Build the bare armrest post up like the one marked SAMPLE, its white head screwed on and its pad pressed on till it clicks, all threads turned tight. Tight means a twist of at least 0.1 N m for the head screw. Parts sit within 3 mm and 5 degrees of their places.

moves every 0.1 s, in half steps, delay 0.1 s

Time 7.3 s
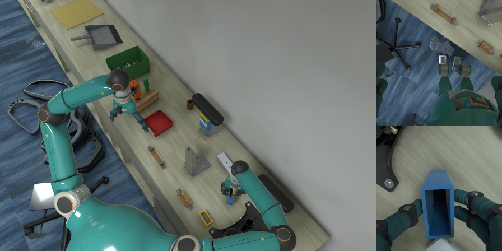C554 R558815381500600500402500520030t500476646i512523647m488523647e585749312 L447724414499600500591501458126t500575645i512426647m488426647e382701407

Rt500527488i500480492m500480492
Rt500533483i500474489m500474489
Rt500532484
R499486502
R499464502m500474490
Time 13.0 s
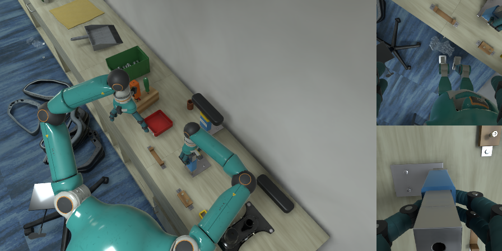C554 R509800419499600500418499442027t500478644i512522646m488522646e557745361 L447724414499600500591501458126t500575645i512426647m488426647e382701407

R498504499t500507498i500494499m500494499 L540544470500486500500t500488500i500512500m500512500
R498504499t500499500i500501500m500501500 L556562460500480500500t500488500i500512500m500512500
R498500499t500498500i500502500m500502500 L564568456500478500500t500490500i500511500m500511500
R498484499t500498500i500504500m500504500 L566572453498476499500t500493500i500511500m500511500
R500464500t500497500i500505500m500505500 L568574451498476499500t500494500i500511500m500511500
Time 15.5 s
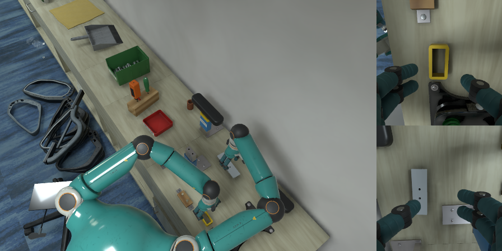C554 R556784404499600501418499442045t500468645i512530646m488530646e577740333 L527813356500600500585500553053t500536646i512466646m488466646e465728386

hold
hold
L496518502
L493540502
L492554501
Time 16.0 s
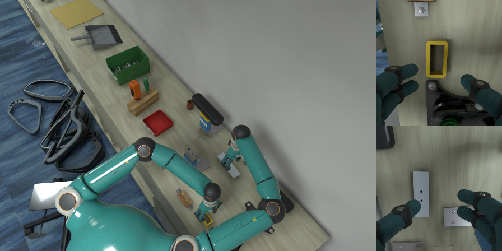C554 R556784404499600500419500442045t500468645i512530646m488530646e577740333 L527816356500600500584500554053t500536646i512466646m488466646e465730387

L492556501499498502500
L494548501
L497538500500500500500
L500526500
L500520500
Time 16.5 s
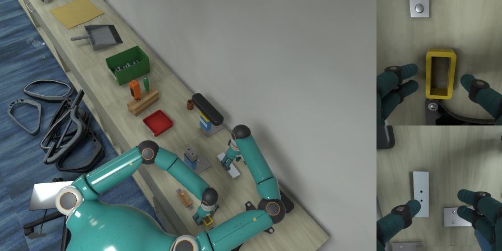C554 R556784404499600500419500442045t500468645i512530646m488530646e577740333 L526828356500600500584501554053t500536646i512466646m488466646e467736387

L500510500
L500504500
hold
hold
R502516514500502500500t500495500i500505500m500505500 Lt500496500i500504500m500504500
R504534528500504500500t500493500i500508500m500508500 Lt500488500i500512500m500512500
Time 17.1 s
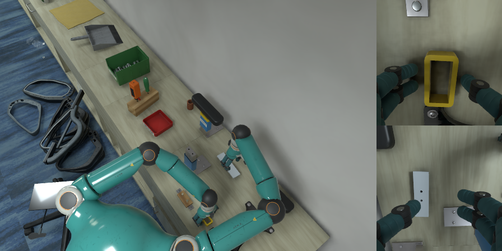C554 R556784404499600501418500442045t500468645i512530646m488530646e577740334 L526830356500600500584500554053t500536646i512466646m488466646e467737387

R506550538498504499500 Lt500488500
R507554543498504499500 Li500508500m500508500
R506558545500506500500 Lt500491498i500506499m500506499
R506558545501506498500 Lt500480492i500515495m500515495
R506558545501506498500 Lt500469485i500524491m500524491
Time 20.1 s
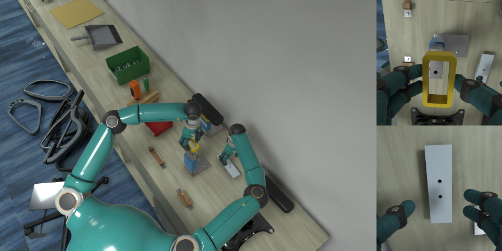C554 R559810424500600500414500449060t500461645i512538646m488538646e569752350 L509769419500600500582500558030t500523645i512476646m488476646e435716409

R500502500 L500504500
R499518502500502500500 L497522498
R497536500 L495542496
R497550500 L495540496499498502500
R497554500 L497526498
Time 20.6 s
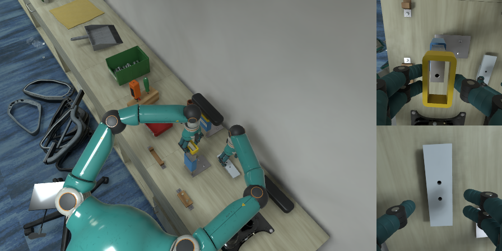C554 R559815424500600500414500450060t500461645i512538646m488538646e569756351 L508775418500600500582500558030t500523645i512476646m488476646e434718411

R499548502 L500518497
R500538500 L500520500
R500526500 L500520500
R500518500 L500520500
R500508500 L500524500
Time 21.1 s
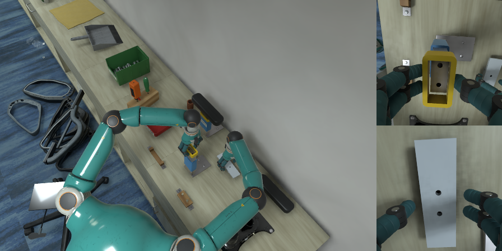C554 R559826425500600500413500450060t500461645i512538646m488538646e568760351 L508781418499600499581501559030t500523645i512476646m488476646e434720412

L500534500
L498542499
R500500500 L498546499
L498536499
L498526499
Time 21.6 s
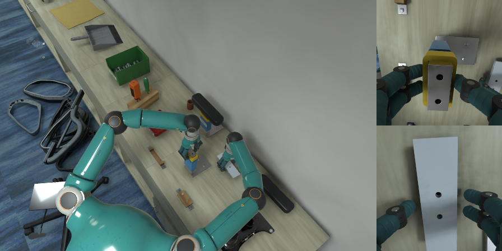C554 R559826425500600500413500450060t500461645i512538646m488538646e568761351 L508790418499600500581501558030t500523645i512476646m488476646e435724414

L498514499
hold
hold
L500500500
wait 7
Rt500505500i500495500m500495500 Lt500477490i500519494m500519494
Rt500512500i500488500m500488500 L498502499t500493498i500506499m500506499
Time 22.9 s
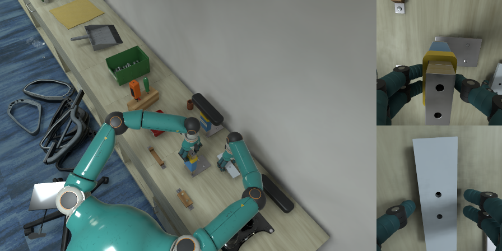C554 R559826425500600500413500450059t500462645i512538646m488537646e568761351 L508793418499600499581501558030t500523645i512476646m488476646e435725414

Lt500501500i500499500m500499500
Rt500510500i500489500m500489500 L500498500t500502500i500498500m500498500
Rt500507499i500495499m500495499 L500480500t500502500i500496500m500496500
Rt500519494i500487497m500486496 L500458500t500503500i500495500m500495500
Rt500531487i500478493m500477492 L500438500t500507500i500494500m500494500
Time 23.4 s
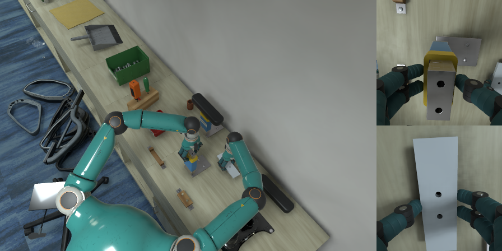C554 R559826425500600500413500450040t500471645i512528646m488528647e568760351 L508788418499600500581501559038t500528645i512472646m488472646e434723414

R500496500t500532485i500476491m500476491 L501432496t500506500
R497476500t500533485i500473491m500473491 L511442473
R494452501 L517466448
R483432502t500532486m500472490 L519498429
R469420504 L513526424500502500500
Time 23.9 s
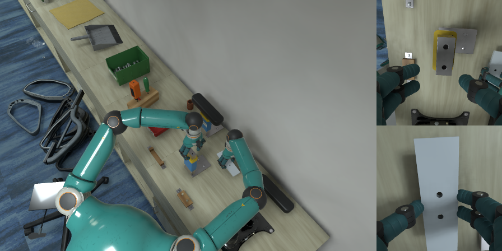C554 R557818425500600500413500450038t500473644i512528646m488528646e568757351 L511777408499600500581501559048t500533645i512468646m488468646e437718409

R450414510500496500500 L502550431
R436418511 L493564440
R430420512499494502500e473458525 L487574447e502510504
R430420512500494500500e468454526 L485576451e505512504
R430420512500496500500 L485574451e508514503
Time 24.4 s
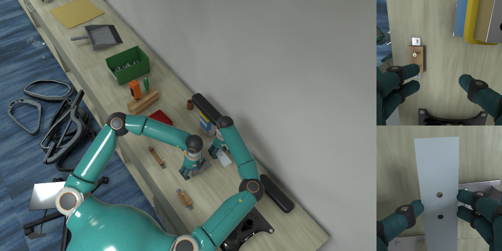C554 R541795427500600500416500446038t500473644i512528646m488528646e563746356 L509794392499600500581500558048t500533645i512468646m488468646e439720409

R429420511500496500500 L487574447
R430420509499494502500 L490574444
R434422510 L491568443500502497500
R444434510500496500500 L494554452
R457450507 L495540464
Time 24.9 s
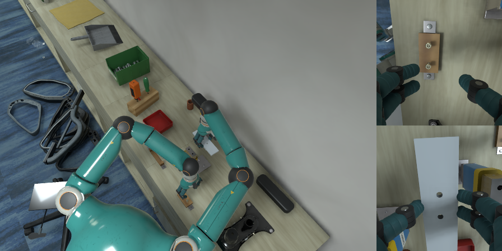C554 R523775430500600500418500443038t500473644i512528646m488528646e551736364 L507813378500600500582500557048t500533645i512468646m488468646e445725408

R478474503500498500500 L499522479
L500508493
R500500500
hold
R497502498 L499502502t500497500i500504500m500504500
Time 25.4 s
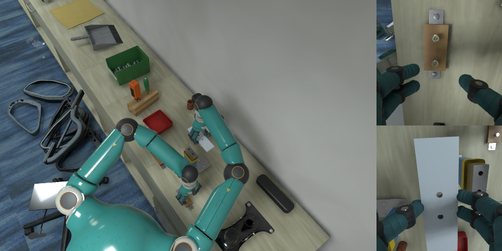C554 R520772430500600500418500442038t500473644i512528646m488528646e549735365 L506815376501600500582499557048t500533645i512468646m488468646e446726407

R482504481 L496518502t500489500i500512500m500512500
R465506463 L492534504499500502500
R456506452 L493540502t500489500i500511500m500511500
R458506453 L497538500t500497499i500503499m500503499
R468504466 L498530499t500487496i500510497m500510497
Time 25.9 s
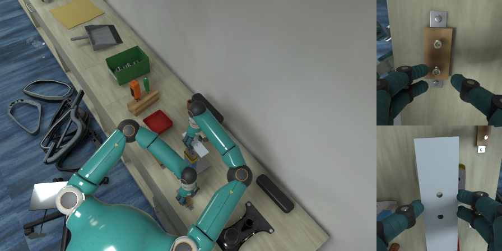C554 R512773421500600501418500442037t500473644i512528646m488528646e553735362 L505823376500600499582500557024t500521645i512480646m488480646e447730408

R480504477 L499520502t500499500i500501500m500501500
R490510490 L499510502t500488496i500510497m500510497
R497516498 Lt500503503i500498502m500498502
R500520500 Lt500494499i500505499m500505499
R500520500 Lt500505503i500496502m500496502
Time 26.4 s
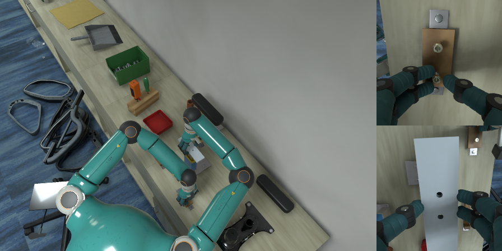C554 R509776418500600500418500442038t500473644i512528646m488528646e554737362 L505826376500600499582500557013t500515644i512485645m488485645e448732408

R500520500
R500518500 Lt500505502
R500514500
R500512500
hold
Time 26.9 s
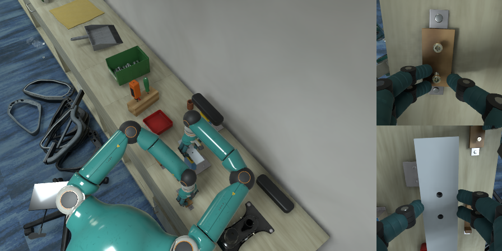C554 R509781418500600500418500442038t500473644i512528646m488528646e555740362 L505826376500600500582500557018t500518646i512483646m488483646e448732408

hold
hold
Rt500525491i500480494m500479494 Lt500495500i500503500m500503500
R500502500500498500500t500509498i500493499m500493499 Li500504500m500504500
Rt500499500i500501500m500501500 Lt500494500i500504500m500504500
R500498500500500500500t500498500i500502500m500502500 Lt500494500i500504500m500504500
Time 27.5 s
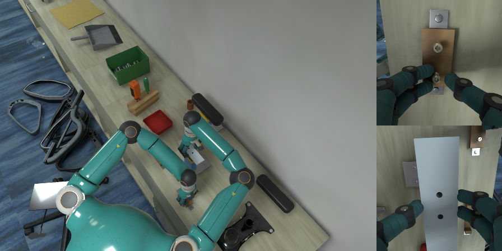C554 R509781418500600500419500442040t500472645i512529647m488529647e555740362 L505826376500600500582500557011t500514646i512486646m488486646e448732408

R500482500t500497500i500503500m500503500 Lt500494500i500504500m500504500
R504464498t500497500i500504500m500504500 Lt500494500i500504500m500504500
R521458486t500493500i500506500m500506500e510466480 Lt500495500i500505500m500505500
R539466472i500505500e528460461 Li500505500m500505500
R556478460i500503500 Lt500500499i500505500m500505500
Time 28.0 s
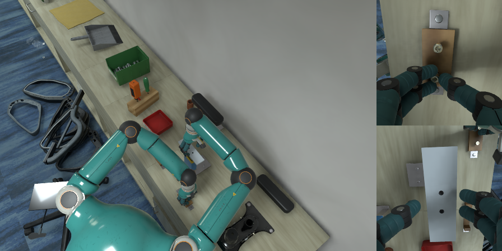C554 R513773415500600500419500442052t500465645i512535646m488535647e557734358 L505826376500600500582500557000t500507646i512491647m488491647e448732408

R564490453 Lt500497499i500501500m500501500
R566496453t500499501
R565502451 L500500500t500496499i500500499m500500499
R558512446 L500494500
R554520443 L500484500
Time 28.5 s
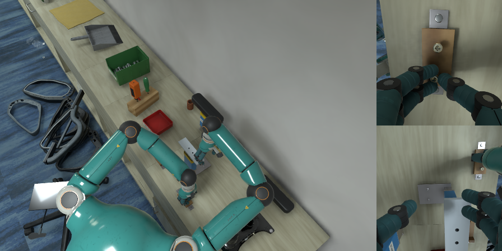C554 R530773402500600501419500442056t500463646i512536646m488536647e571735342 L505826376500600499582500557000t500507646i512491647m488491647e448732409

R549526442e541508430 L500464500
R546528440e535502428 L500444500
R545530438 L500430500
R542530439 L500424500
R536524449 L502422501
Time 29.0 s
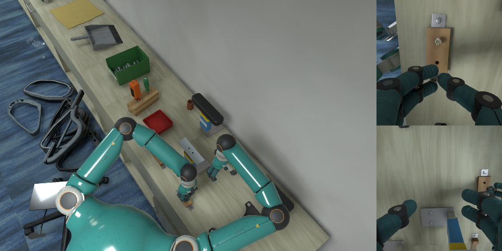C554 R543781386500600501419500442056t500463646i512536646m488536647e580737323 L505810376500600500582500557000t500507646i512491647m488491647e444724408

R525518464 L500422503
R513510480 L502420511
L506418522
L509418534
L512422547502498501500
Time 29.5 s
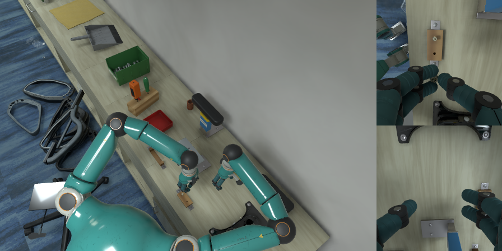C554 R546783381500600500419500442056t500463646i512536646m488536647e582738317 L506789381500600499582500557000t500507646i512491647m488491647e438716407

L516426558
L519432567
L521436579
L523442585e508498493
L524458591e519506492
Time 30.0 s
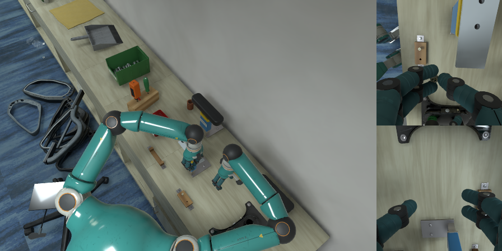C554 R546783381500600500419500442056t500463646i512536646m488536647e582738317 L511770400500600499582500558000t500507646i512491647m488491647e437714406

L523476588
L517510563
L510534533
L503530512
hold
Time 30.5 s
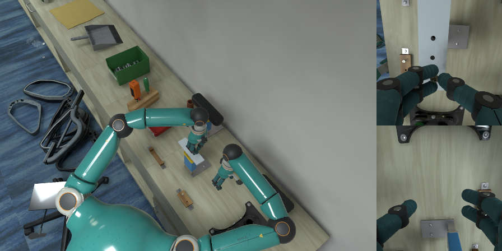C554 R546783381500600500419500442056t500463646i512536646m488536647e582738317 L515772413500600499582501558000t500507646i512491647m488491647e441719407

L500500500
hold
hold
L492504504
L484508508
L481508508
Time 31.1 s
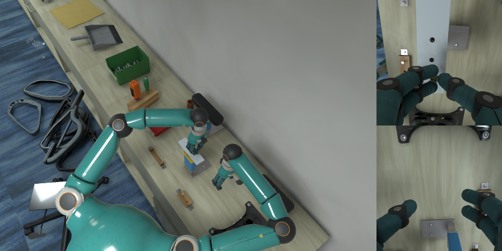C554 R546783381500600500419500442056t500463646i512536646m488536647e582738317 L514773414500600500582500558000t500507646i512491647m488491647e439719408

L485506506
L492504504
hold
hold
L500502500
L500506500
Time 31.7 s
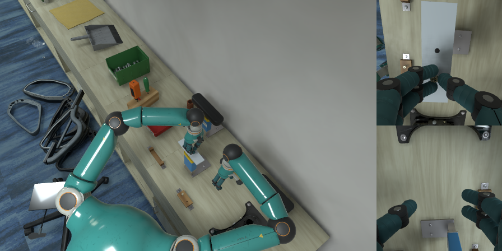C554 R546783381500600500419500442056t500463646i512536646m488536647e582738317 L512774415500600500582500558000t500507646i512491647m488491647e437719410

L497506500
L496502499
L498500499
L503500502
L505500504
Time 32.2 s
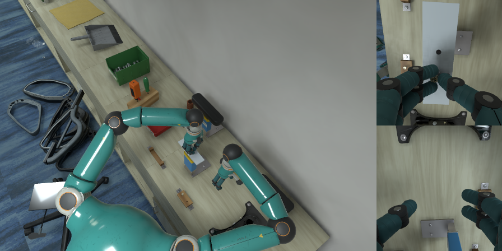C554 R546783381500600500419500442056t500463646i512536646m488536647e582738317 L511775415500600500582500558000t500507646i512491647m488491647e437719410

L505502504
L503502500
L497500498
L495500496
L495500496
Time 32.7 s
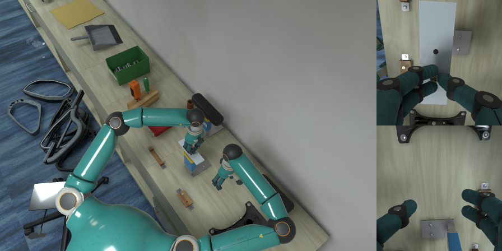C554 R546783381500600500419500442056t500463646i512536646m488536647e582738317 L511775415500600500582500558000t500507646i512491647m488491647e437719410

L498500499
L503500502
L505500504
L505502504
L500502500
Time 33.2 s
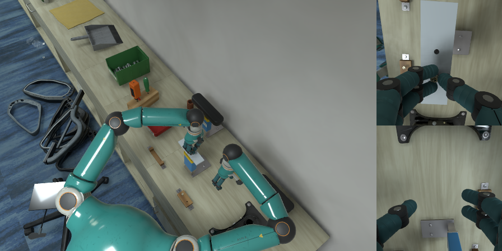C554 R546783381500600500419500442056t500463646i512536646m488536647e582738317 L512775416500600500582500558000t500507646i512491647m488491647e438720410

L497502498
L497502498
L500504500
hold
L500502500
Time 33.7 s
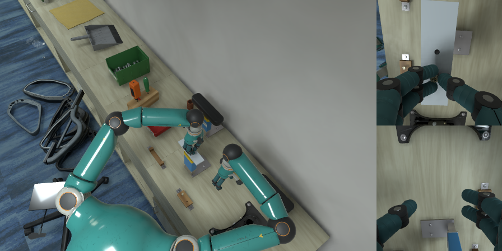C554 R546783381500600500419500442056t500463646i512536646m488536647e582738317 L512776415500600500582500558000t500507646i512491647m488491647e437720410

hold
hold
R484514501t500505500i500496500m500496500 Lt500498499
R465528503t500512500i500488500m500488500 L500500500500498500500t500506500i500494500m500494500
R449536504t500512500m500488500 Lt500522501i500480501m500480501
R442540504t500513500i500488500m500488500 Lt500528500i500476500m500476500
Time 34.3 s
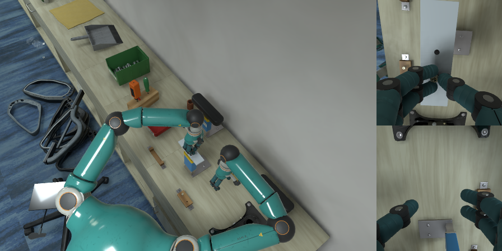C554 R541787382500600500419500442043t500470646i512530647m488530647e581740320 L512776415500600500581500559003t500509646i512489647m488489647e437720410

R439542504499500502500t500503500i500499500m500498500 Lt500528499i500474499m500474499
R440542502t500502500i500499500m500499500 L500498500i500484499m500484499
R440542502t500504500i500495500m500495500e487512543 L500486500
R439542504i500495500e486514547 L499472502502502501500
R439542504i500495500e480512550 L490458510503506502500
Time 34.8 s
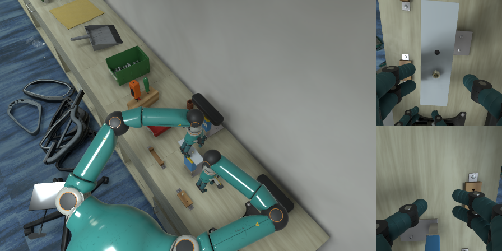C554 R525798383500600500419500442027t500478646i512522647m488522647e578743332 L511774415500600500581500558061t500540645i512462647m488462647e437718409

R439544504t500503499i500499499m500498499e478520551 L477458523506510505500
R441540505t500501500i500498500m500498500 L460466545512518507500
R440544502m500499500 L441492564517526511500
R439542504500498500500 L431506573522530511500
R441540505 L429510577524530511500
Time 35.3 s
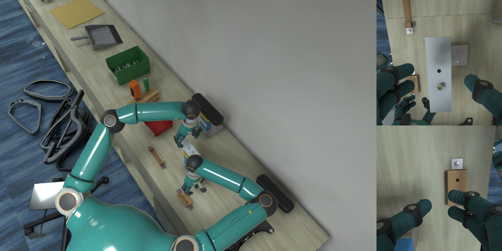C554 R509810384500600500419500442019t500482646i512518646m488518647e571750346 L501767426495599511590500545062t500540645i512461647m488461646e429715412

R452534504 L429510574524530508500
R464526501 L429510574524530508500e431490518
R480514500 L429510574525530507500
L431510573524530505500
L429510574525530504500
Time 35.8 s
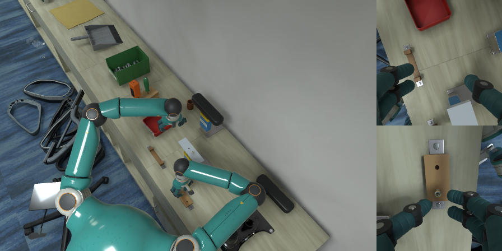C554 R499817384500600500419500441019t500482646i512518647m488518647e567754353 L482770447494594535598499518062t500540645i512461647m488461646e410714417

L429510574526530502500
L429510574524530501500
L429512574523530500500e406516504
L426512574524530498500e404518497
L426510574525530497500
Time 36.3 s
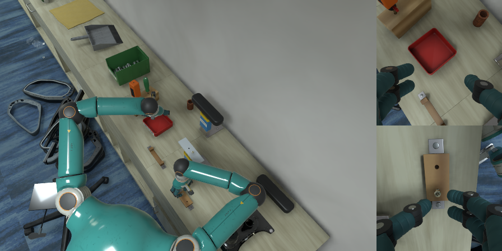C554 R499817384500600500419500441019t500482646i512518647m488518647e567754353 L463772468506584554599500489062t500540645i512461647m488461646e385718419

L426512574524530495500
L427510575525530494500
L425512576523528493500
L425512576524530491500
L425512576523530490500e429530471
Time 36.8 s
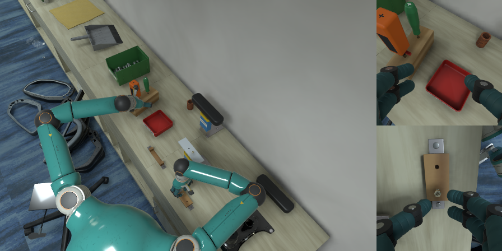C554 R499817384500600500419500441019t500482646i512518647m488518647e567754353 L444775488527569567593500462062t500540645i512461647m488461646e360728414

L429512574521530489500
L439510564518526489500
L446510554514522491500
L452506549514520491500
L456506544512518491500
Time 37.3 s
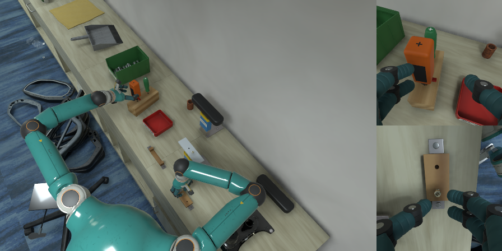C554 R499817384500600500419500441019t500482646i512518647m488518647e567754353 L428778505550554568581499441062t500540645i512461647m488461646e350734410

L461506541510516493500
L473504529509510494500
L487502513
hold
hold
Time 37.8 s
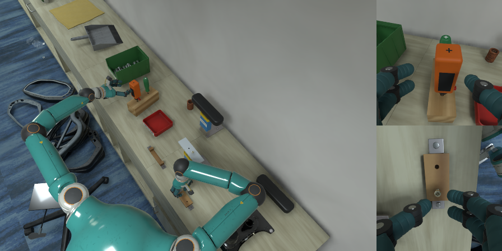C554 R499817384500600500419500441019t500482646i512518647m488518647e567754353 L421779513559547566575499434062t500540645i512461647m488461646e349739411

hold
hold
R504520505 L511516498500502500500
R507540508 L521530499
R508544506 L525536504
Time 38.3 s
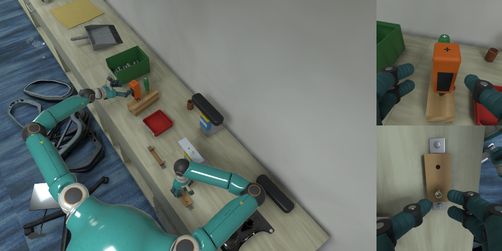C554 R500821385500600499419500441019t500482646i512518647m488518647e567756353 L423782513559547566574500433062t500540645i512461647m488461646e350740412

R503534502 L524532508
R500520500 L520524513
L518518516
L517516518
L517516518
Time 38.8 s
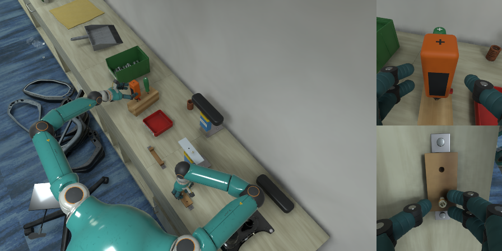C554 R501826386500600500419500441019t500482646i512518647m488518647e567759353 L429788516559547566574499433062t500540645i512461647m488461646e355743416

L515514519
L514514518
L513512515
L512508511
L505504506
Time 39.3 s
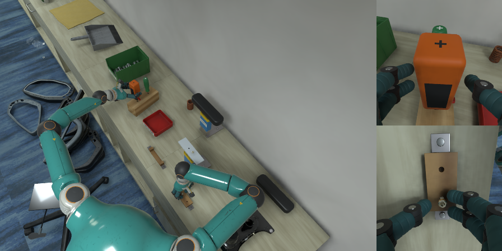C554 R500826386500600500419500441019t500482646i512518647m488518647e567759353 L433791520559547566574500433062t500540645i512461647m488461646e360747420

hold
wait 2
Rt500506500i500495500m500495500
hold
Rt500506500i500495500m500495500
Rt500506500i500495500m500495500
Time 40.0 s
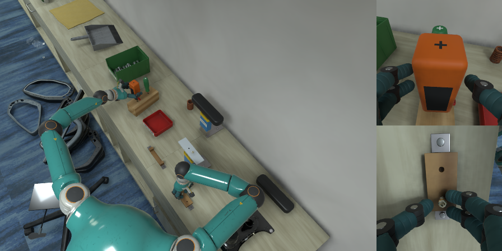C554 R501826386500600500419500441011t500486646i512514647m488514647e567759353 L433791521559547566574500433062t500540645i512461647m488461646e360747420

Rt500506500i500495500m500495500
Rt500506500i500495500m500495500
Ri500495500m500494500
Rt500501500i500494500m500494500
Rt500503498i500499499m500499499
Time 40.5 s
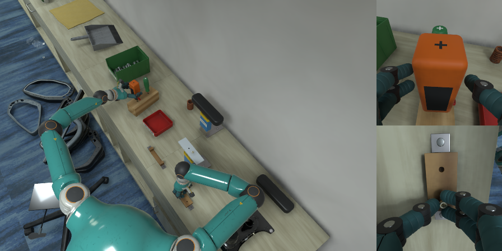C554 R501825386500600500419500441000t500492646i512509647m488509647e567759353 L433791521559547566574500433062t500540645i512461647m488461646e360747420

hold
R500498500
R500490500t500502499
R500476500
R500458500e502468497
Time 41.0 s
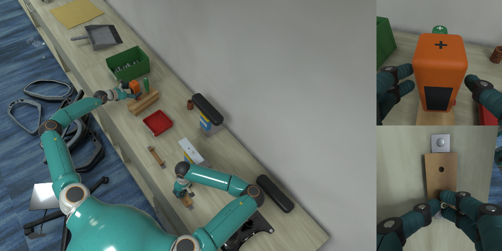C554 R500824386500600500419500441000t500493645i512509647m488509647e567758353 L433791521559547566574500433062t500540645i512461647m488461646e360747420

R499440502
R498428503
R494420508
R490414513
R485410519
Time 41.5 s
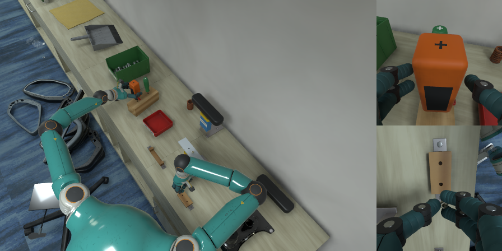C554 R500806387500600500419500441000t500493645i512509647m488509647e566746353 L433791521559547566574500433062t500540645i512461647m488461646e360747420

R485408526
R491410541501502498500e472450514
R502416554e471456515
R510424566e473468515
R519432575e472474517
